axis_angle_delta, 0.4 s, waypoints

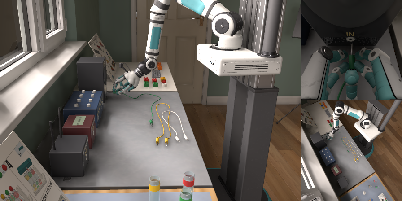R 559 -304 784, 75 -6 -66, -59 -53 -61, 24, tips 0 -26 147, 23 -8 147, 9 8 145, 12 -17 93, -12 -4 146. Base. Camera 625 1409 1357, -14 -93 -35, -99 14 1

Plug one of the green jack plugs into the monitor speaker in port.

position: 0.3 0.2 0.2; rotation: -0.82 -0.56 0.06 0.6; gripper: 0.9; index: 0.0 0.0 0.0; middle: -0.9 -0.7 -0.7; ring: 0.0 0.0 0.0; little: 1.0 0.5 -0.7
base: 0.0 0.0 0.0
